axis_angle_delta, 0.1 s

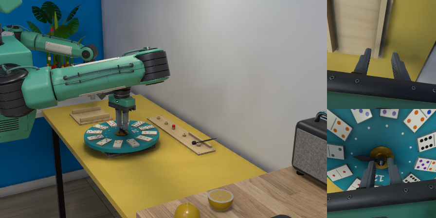R 499 -1 838, -2 -1 -100, -32 95 0, 25. L 514 418 844, 0 0 -100, 2 100 0, 42. Base. Camera -94 -1458 1461, 44 83 -33, 88 -47 0

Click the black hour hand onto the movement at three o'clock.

right position: -0.3 0.0 0.4; rotation: 0.91 -0.41 0.00 0.3
left position: 0.0 0.0 0.0
base: 0.0 0.0 0.0
